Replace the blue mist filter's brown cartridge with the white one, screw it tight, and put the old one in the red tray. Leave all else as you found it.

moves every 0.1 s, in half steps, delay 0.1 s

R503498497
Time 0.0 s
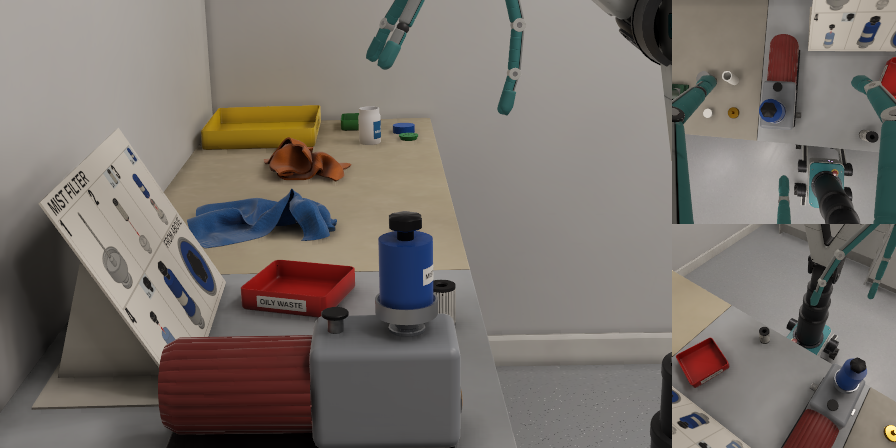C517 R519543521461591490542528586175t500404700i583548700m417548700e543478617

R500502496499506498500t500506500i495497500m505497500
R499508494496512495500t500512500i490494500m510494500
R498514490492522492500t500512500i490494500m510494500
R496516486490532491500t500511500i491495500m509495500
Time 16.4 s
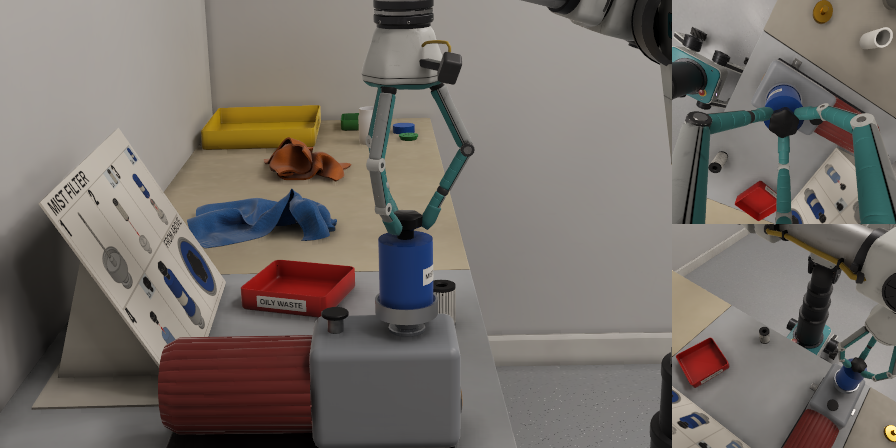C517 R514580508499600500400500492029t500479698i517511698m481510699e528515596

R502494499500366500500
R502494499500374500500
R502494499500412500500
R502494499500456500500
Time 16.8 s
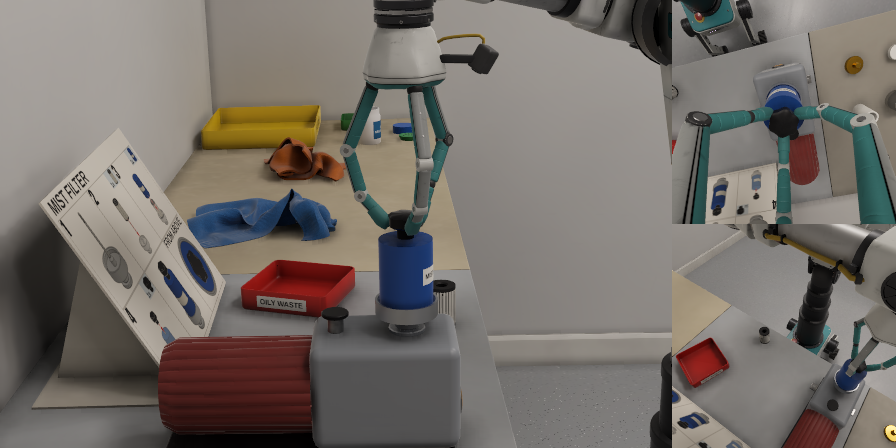C517 R514580508499600500435499424029t500479698i518510698m482510699e527517596

hold
hold
hold
R502494499500502500500t500511497i486491495m515493495
R502494499500506500500t500500501i500500501m500500501
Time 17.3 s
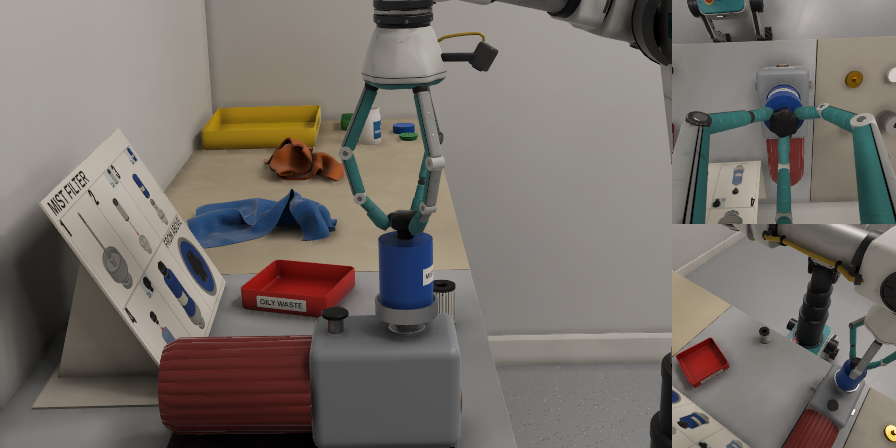C517 R514580509500600500444500417029t500479698i518510698m482510699e527518596

R502494499500516500500t500499500i501500500m499500500
R502496499500528500500t500499500i501501500m499501500
R502498499500562500500t500499499i501501499m499501499
R504500498500596500500t500498499i501502499m498501499
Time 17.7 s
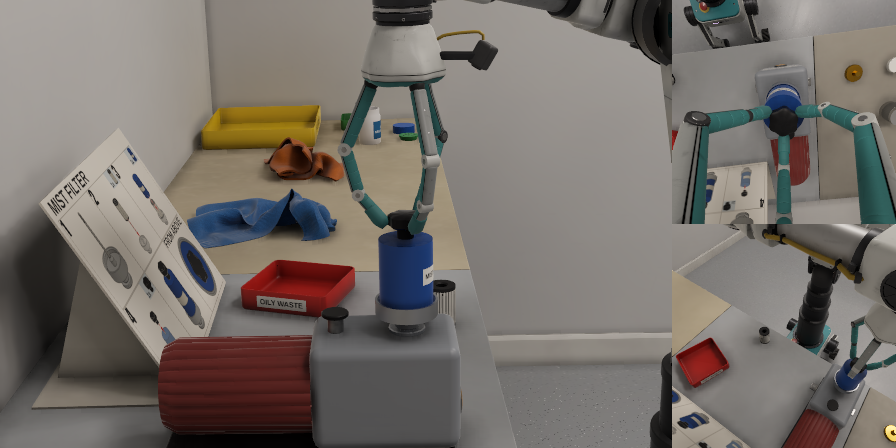C517 R514580508500600499435499424034t500476699i520511699m480512699e527518596

R504500498500618500500
R504500498500626500500i502501500m498501500
R502500499500628500500t500499501i502501501m498501501
R502500499500630500500t500498501i503501501m498501501e504486500
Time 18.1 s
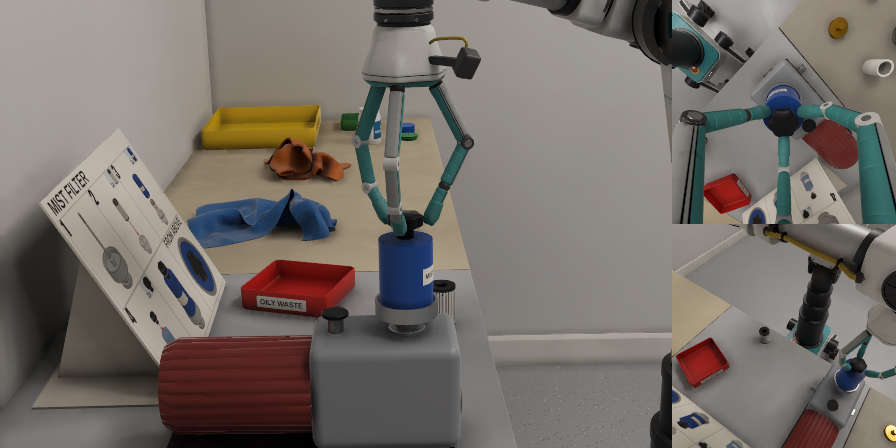C517 R514580508500600500401499484038t500474698i522513698m478513698e527516596

R502498499500630500500m498501501
R503498501500630500500
R503498501500630500500
R502500499500630500500
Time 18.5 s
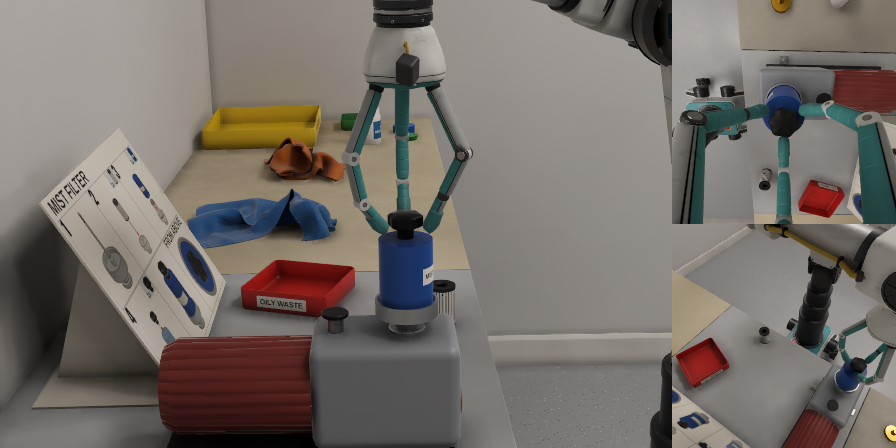C517 R514580508500600500420500559042t500472699i524514699m476514700e528514596

R502500499500630500500
R502500499500630500500
R502498499500628500500
R503498501500628500500e506482499
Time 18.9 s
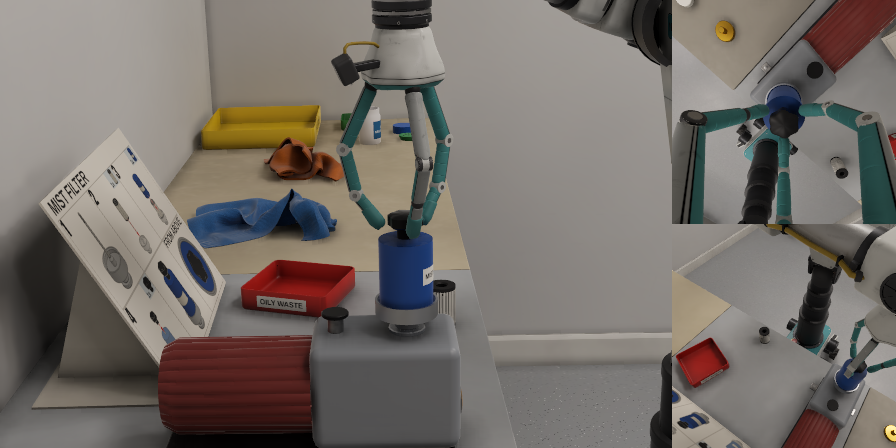C517 R514580509500600501486499599042t500472699i524514699m476514700e529512596

R502498499500630500500
R502498499500630500500
R504498498500630500500
R504498498500630500500
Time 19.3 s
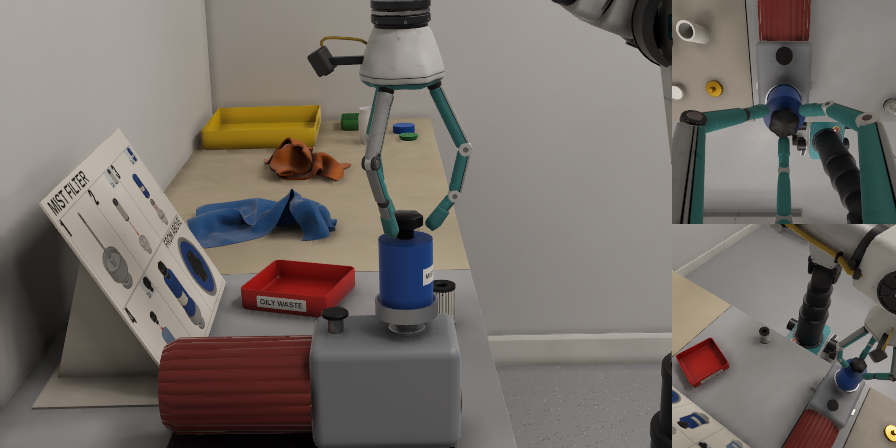C517 R513580509501600500561499580043t500472699i524514699m476514700e530508596

R503498501500630500500
R502498499500630500500
R502498499500628500500
R502498499500628500500
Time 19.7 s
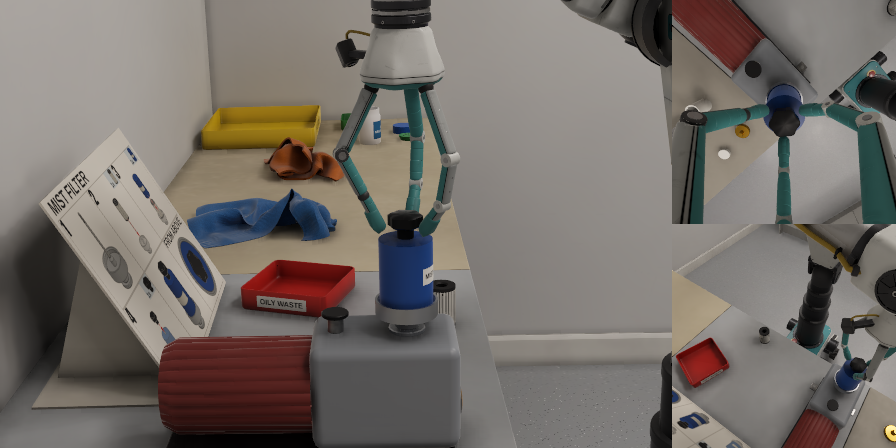C517 R514580509501600500599499513043t500472699i524514699m476514700e531505596

R502498499500628500500e512476497
R503498501500622500500
R503498501500586500500
R504498498500544500500
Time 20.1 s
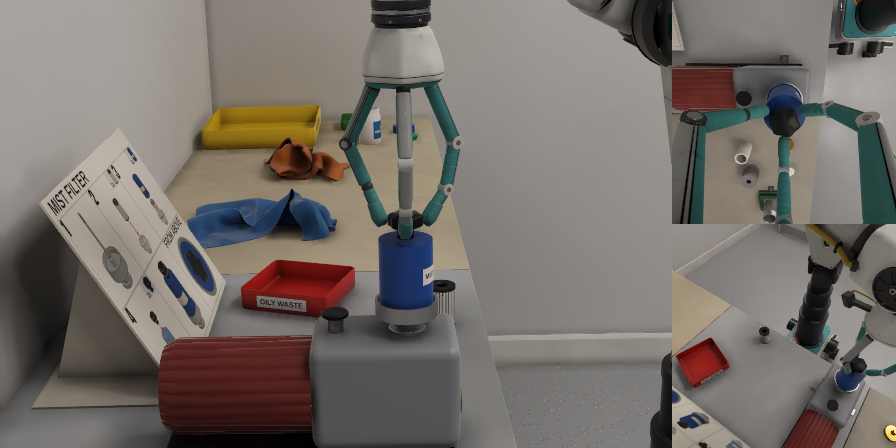C517 R514580509500600499581500441043t500472699i524514699m476514700e533501596

hold
hold
hold
R503498501500496500500t500502501i498499501m503499500
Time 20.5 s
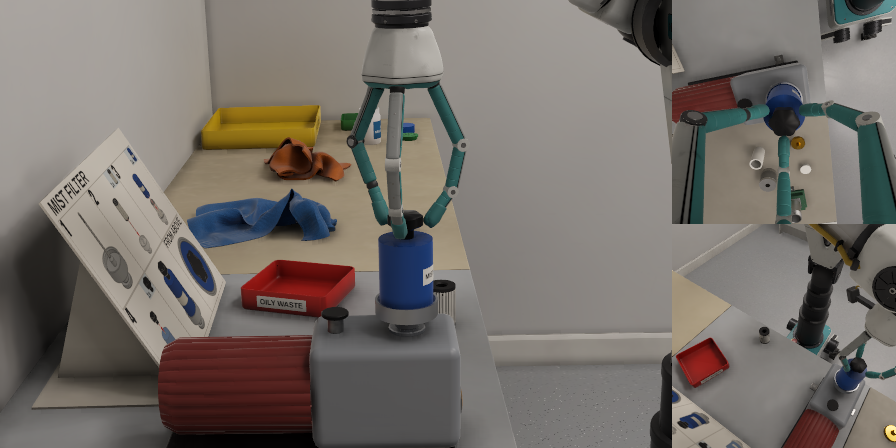C517 R514580508500600499573500432043t500472699i524514699m476514700e534500596

R503498501500492500500t500507501i493496501m508496500
R502500499500486500500t500503500i499499500m501499500
R502498499500472500500t500508498i490494497m510494497
R502498499500440500500t500516494i479488492m521488492
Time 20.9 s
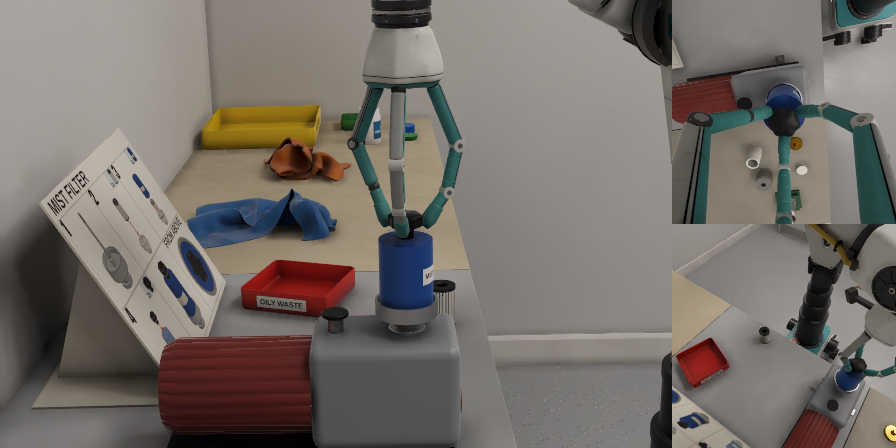C517 R514580509500600499577499436035t500477700i521512700m479512700e534500596

R502498499500404500500t500525491i469482487m531483487
R502496499500382500500i470482487
R502496499500372500500i471481487m531484487
R504494498501370502500
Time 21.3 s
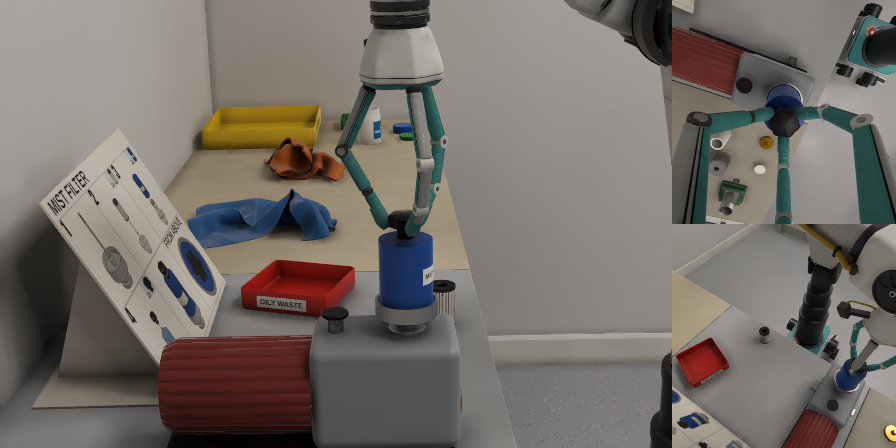C517 R514580509501600500599499488029t500480698i518512699m481510699e532503596

R504494498501370502500i472480487
R504494498501370502500
R502494499500370500500
R502494499500370500500
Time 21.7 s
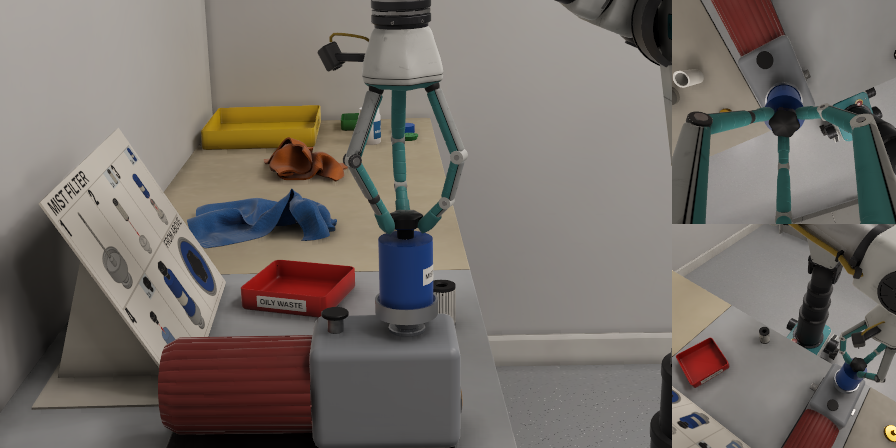C517 R514580509501600501578499562029t500480698i518511699m482510699e531507596

R502492499500372500500
R502492499498372501500
R502492499498370501500
R503492501498370501500e496506502
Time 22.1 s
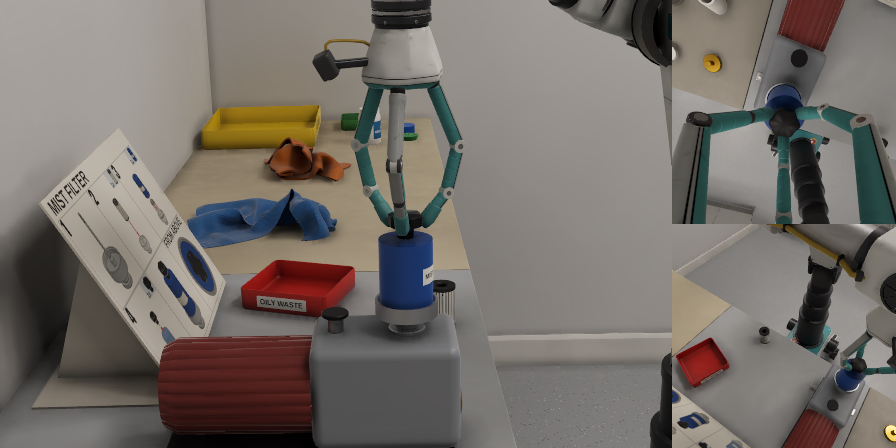C517 R514580508500600501511499599029t500480698i518512699m481510699e529511596

R502492499500370500500e498508501
R502492499500370500500
R502494499500370500500i473479487m532485487
R502494499498370501500
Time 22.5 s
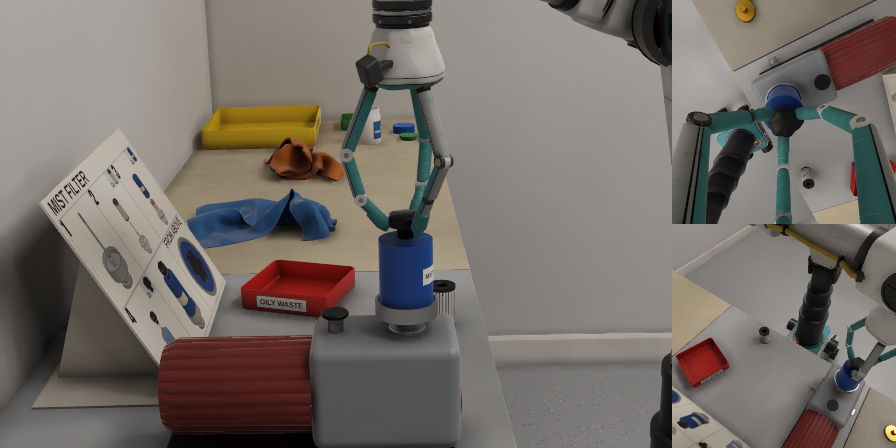C517 R514580509500600501437499577029t500479698i518511699m481510699e529512596

R502492499498370501500
R502492499500370500500
R502494499500370500500
R502494499500370500500
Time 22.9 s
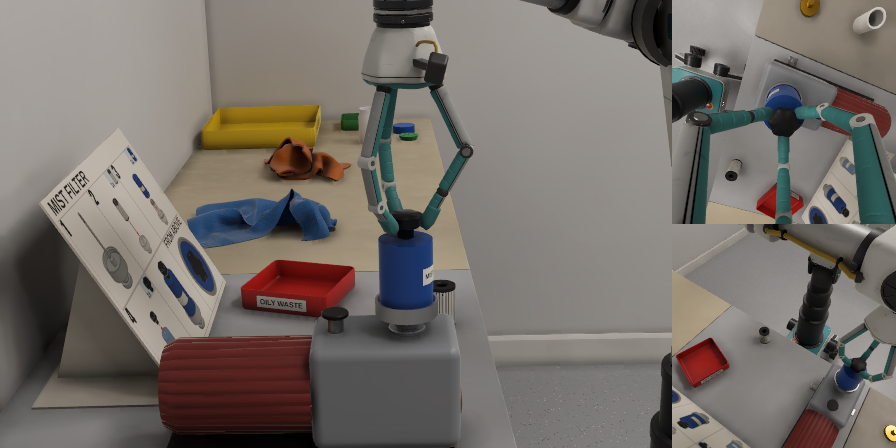C517 R514580509500600500400500509029t500479698i518511699m482510699e528515596

R502492499500370500500
R502492499500370500500
R502494499500378500500
R504494498500414500500
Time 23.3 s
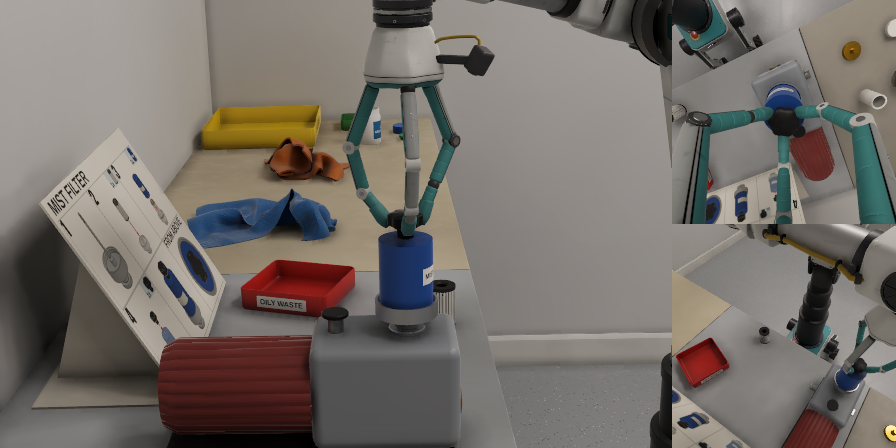C517 R513580509499600500424500436029t500479698i519510699m482510699e527517596

hold
hold
hold
hold
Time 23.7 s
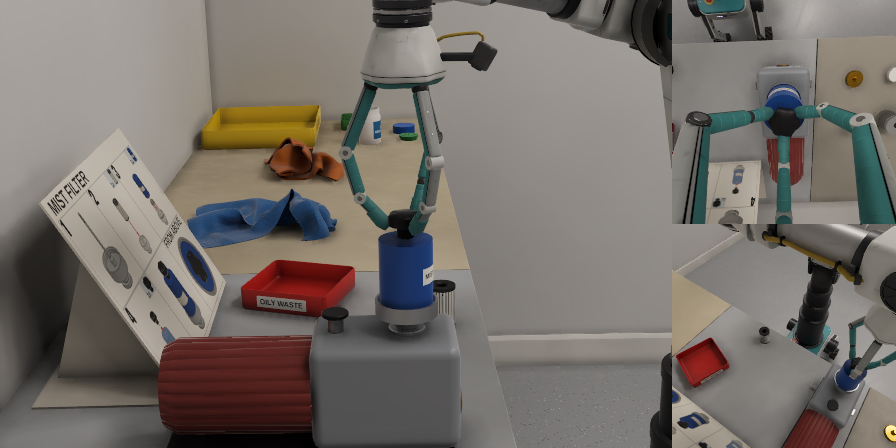C517 R513580509500600500444500417029t500479698i519510699m482510699e527518596

R504494498500502500500t500512497i485490495m516492495
R504494498500506500500t500499500i500500501m500500501
R504494498500514500500i501500500m499500500
R502494499500528500500t500499499i501501499m499501499
R502496499500562500500t500499500i501501499m499501499
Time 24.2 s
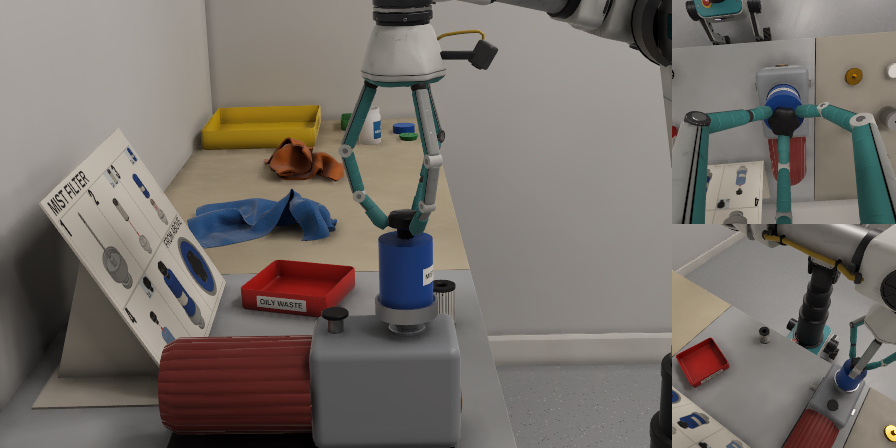C517 R514580509500600499440499420033t500476699i520511700m480511700e527518596

R502498499500598500500t500498500i502501500m499501500
R502500499500622500500t500497500i503502500m498501500
R504500498500630500500t500498500m497501500e505486496
R502500499500632500500m497501500
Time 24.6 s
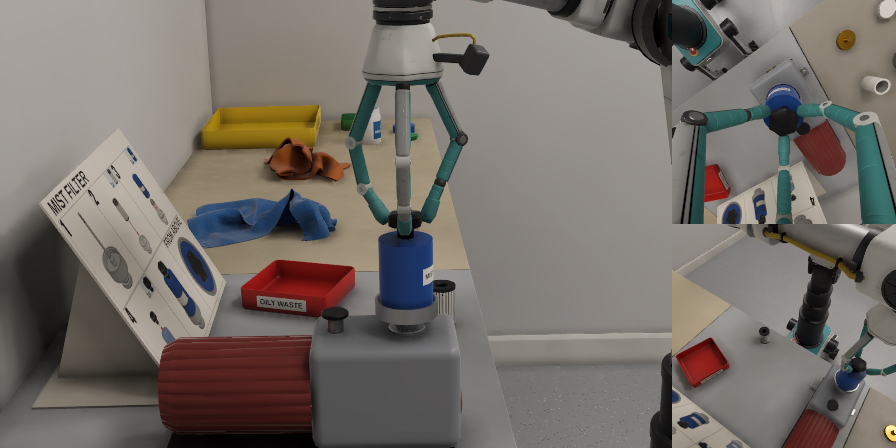C517 R514580508500600500406499466039t500474699i523513699m479513699e527517596

R503500501500632500500t500499501i501501500m498501500
R502500499500632500500
R503500501500632500500m499501500
R502500499500632500500
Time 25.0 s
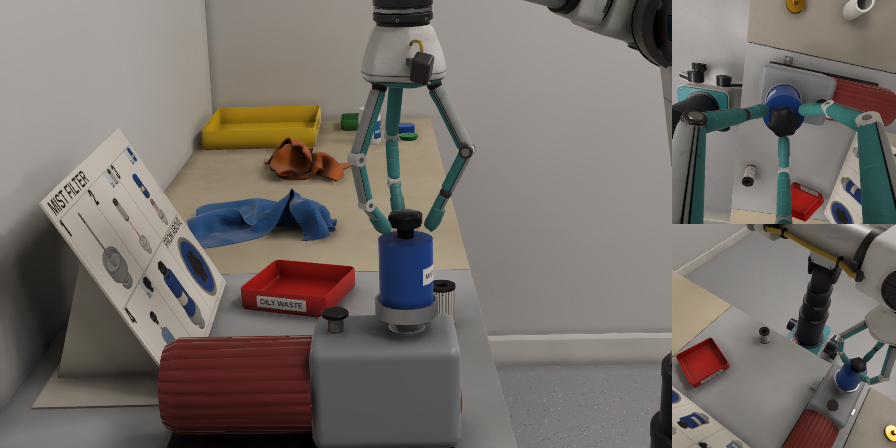C517 R514580509500600500411500545042t500472699i524514699m476514699e528514596

R504500498500632500500
R502500499500634500500t500499500
R502498499500634500500
R502498499500632500500e506482499
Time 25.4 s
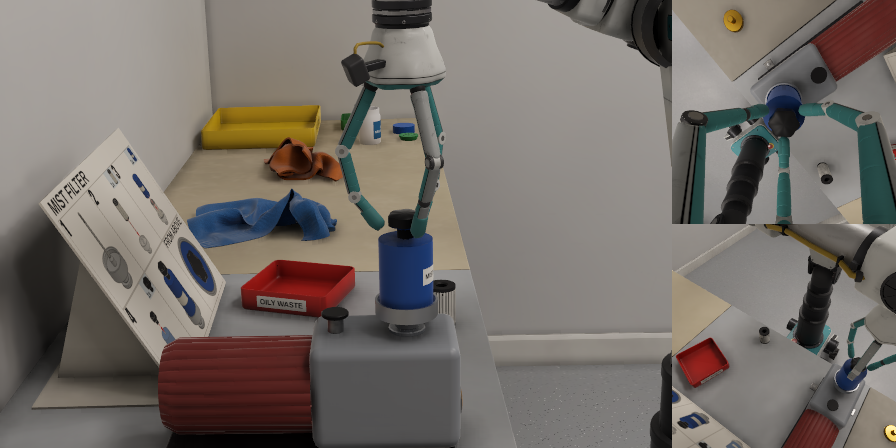C517 R514580509500600501471499596043t500472699i524514699m476514699e529513596

R503498501500632500500
R504498498500632500500
R502498499500632500500
R502498499500632500500
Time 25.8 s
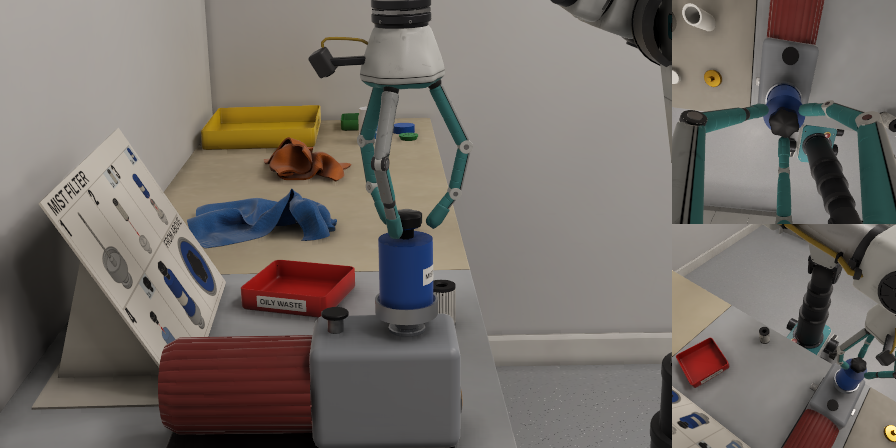C517 R514580508501600500549499587044t500471700i524514699m475514699e530509596

R502498499500632500500
R503498501500632500500
R503498501500632500500
R502498499500632500500
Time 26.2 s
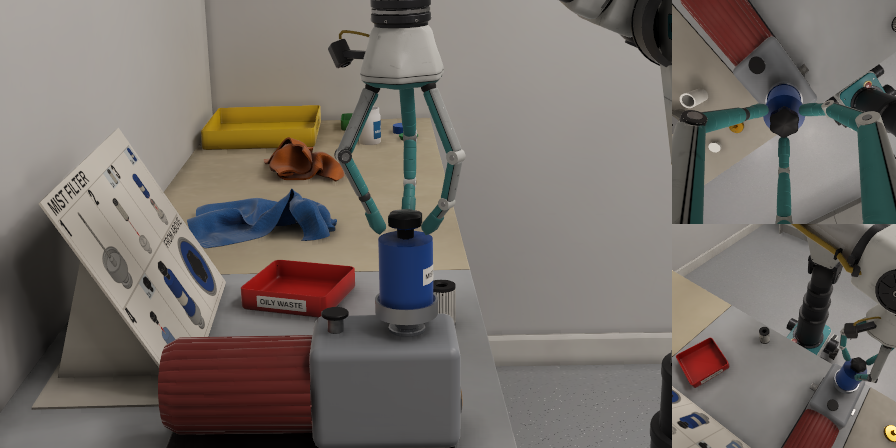C517 R514580509501600500597499525044t500471700i524514699m475514699e531506596

R502498499500632500500
R502498499500632500500e513474494
R504498498500632500500
R504498498500634500500
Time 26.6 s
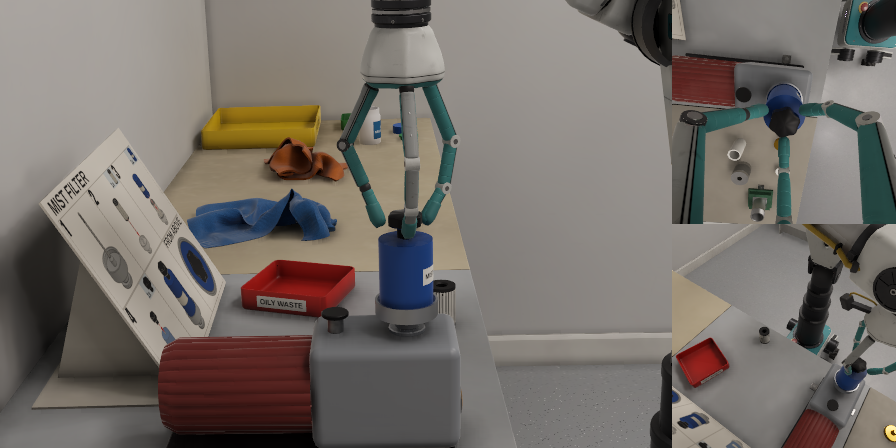C517 R513580509500600499585499447044t500471700i524514699m475514699e533502596

R504498500500626500500
R502498499500588500500
hold
hold
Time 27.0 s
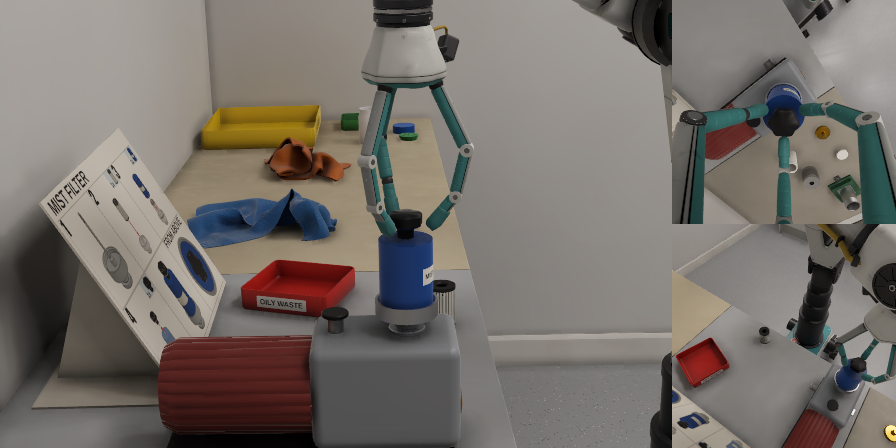C517 R514580509500600500534500406044t500471700i524514699m475514699e535497595

R502498499500502500500
hold
hold
R502498499500496500500t500503500i498499500m502499500
R502500499500492500500t500508500i493496500m507496500
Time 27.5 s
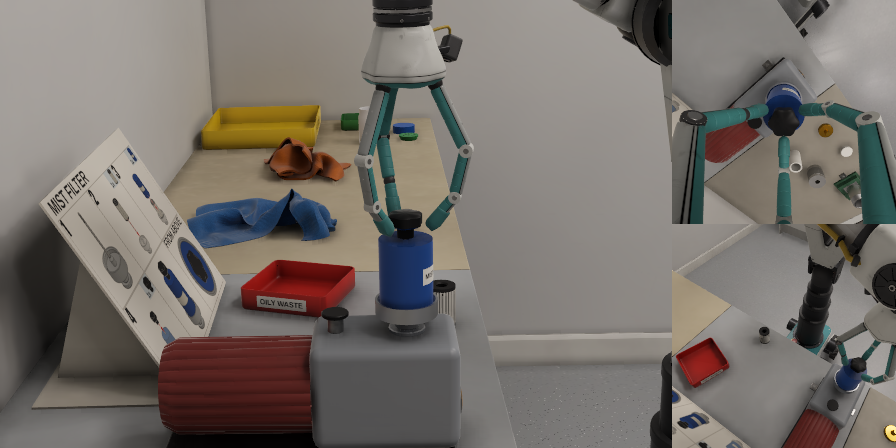C517 R514580509500600500531500405044t500471700i524514699m476514699e536497595

R502500499500486500500t500512500i490495500m510494500
R503498501500472500500t500504499i495498499m505497499
R502498499500438500500t500511496i485491495m514492495
R502498499500402500500t500520492i475483489m525486489
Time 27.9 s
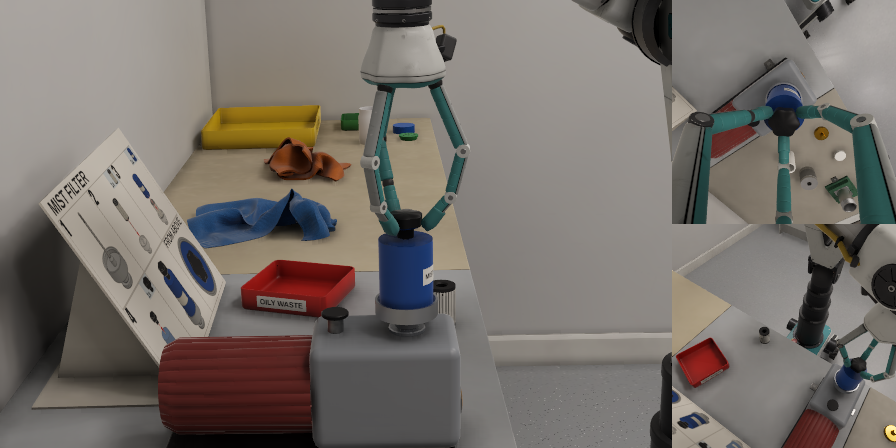C517 R514580509500600499542500409032t500478700i519513700m480511700e535498595

R502498499500378500500t500523492i472480487m530485487
R502496499500370500500t500522492
R504496498500368500500
R504494498500368500500i473480487
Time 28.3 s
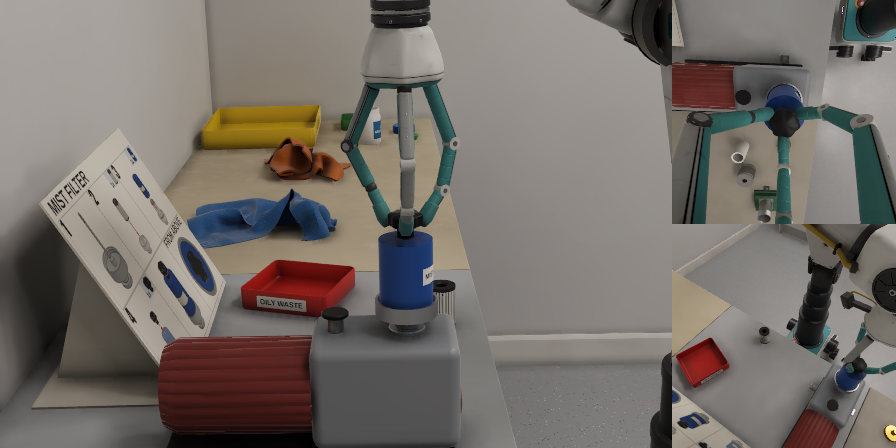C517 R514580509501600500592499460029t500480698i518512699m482510699e533502596

R504494498500368500500
R504494498501368502500
R504492498499368503500
R502492499498368501500
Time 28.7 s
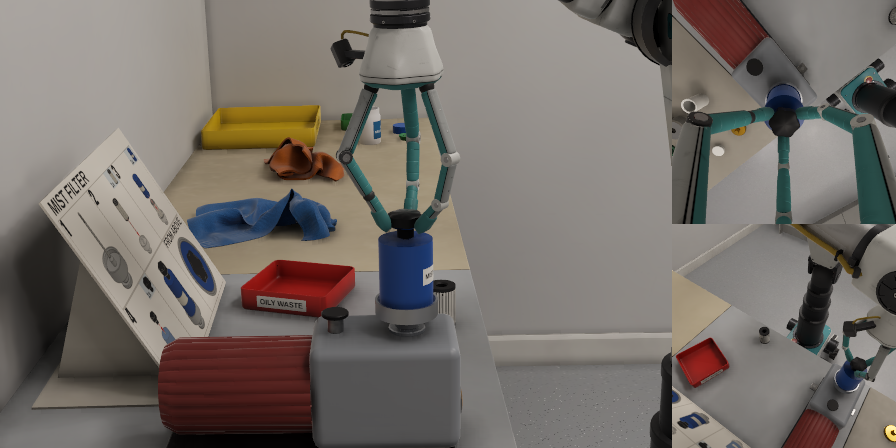C517 R514580508501600500592499538029t500480698i518512699m482510699e531506596

R503492501500368500500
R502492499500368500500i473479487m530486488
R503492501501366502500e497508499
R502492499500366500500
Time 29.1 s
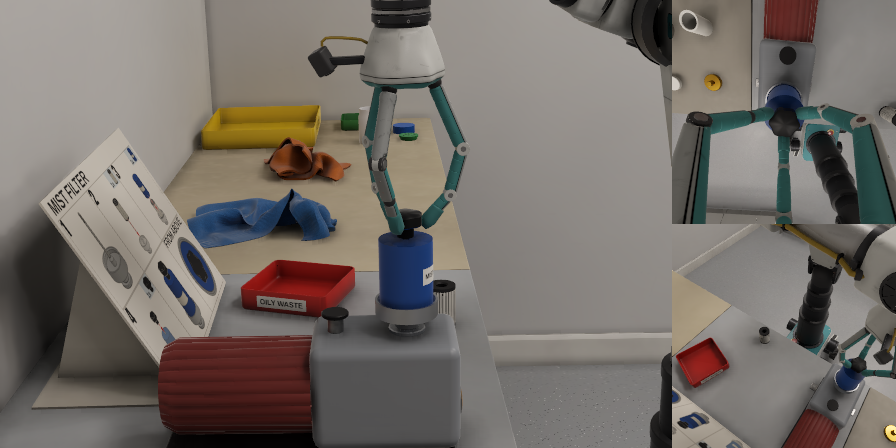C517 R514580508501600501536499593029t500480698i518512699m482510699e530510596

R503492501500368500500
R502494499500368500500
R502492499498368501500
R502492499498368501500
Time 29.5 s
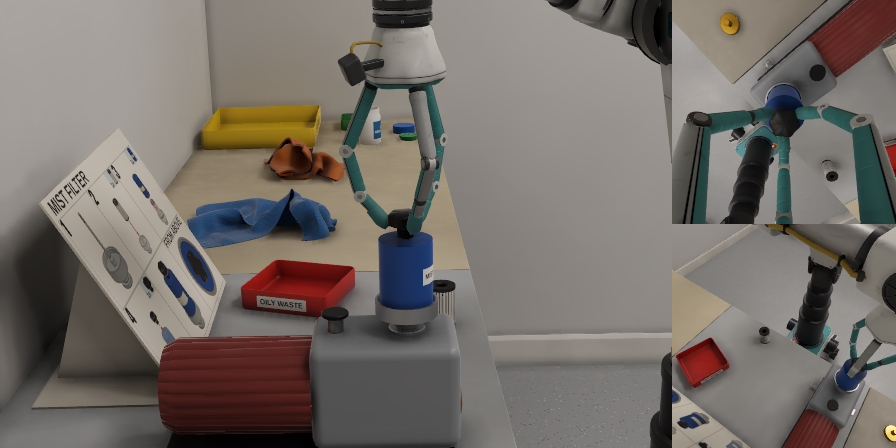C517 R514580509500600501457499590029t500480698i518512699m482510699e529512596

R502492499500368500500
R502492499500368500500
R502492499500366500500t500521493i473479487m530487488
R502494499500366500500
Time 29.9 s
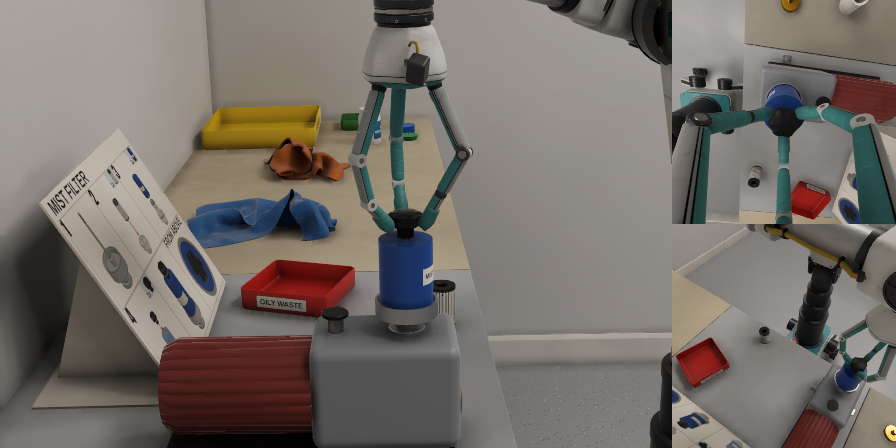C517 R514580509499600501405499532029t500479698i518511699m482510699e528514596

R502494499500368500500
R502492499500368500500
R502492499500368500500
R502492499500374500500
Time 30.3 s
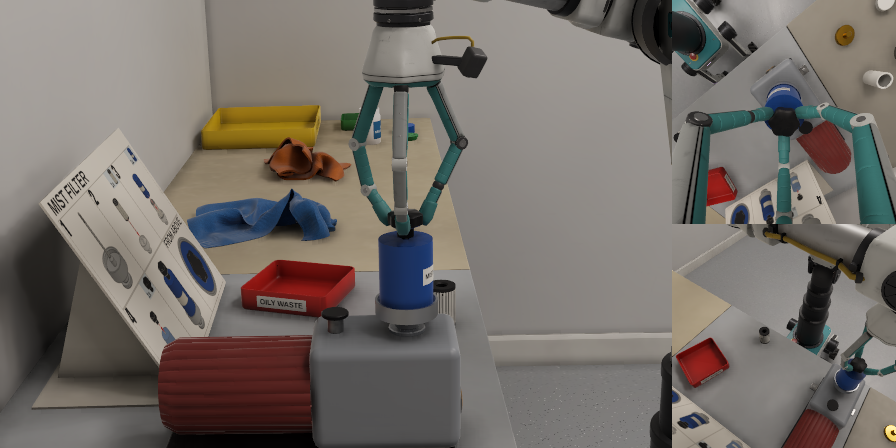C517 R514580509499600500412499453029t500479698i519511699m483510699e527517596

R504494498500412500500
R504494498500454500500
hold
hold
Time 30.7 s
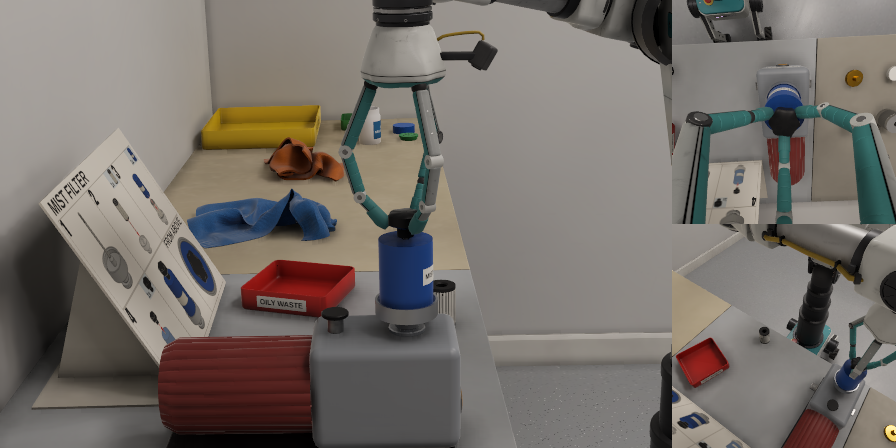C517 R513580509500600500444499417029t500479698i519511699m483511699e527518597

hold
R504492498500504500500t500516495i479484490m522490491
R504492498500508500500t500505499i493494498m508497498
R504494498500516500500t500499500i501500500m499500500
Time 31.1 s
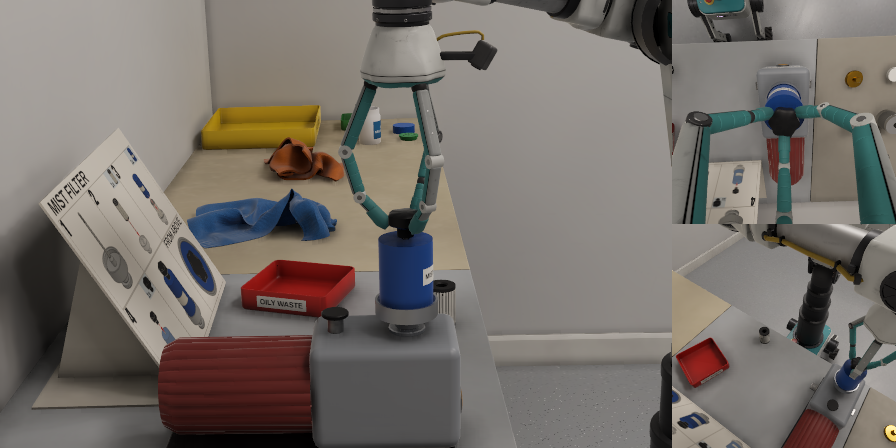C517 R513580509500600500444499417029t500479698i519510699m483511699e527518597

R504494498500528500500t500499500i501501500m499501500
R504496498500562500500t500499500i501501500m499501500
R502498499500596500500t500499500i501502500m499500500
R502500499500620500500t500497500i503502500m498500500
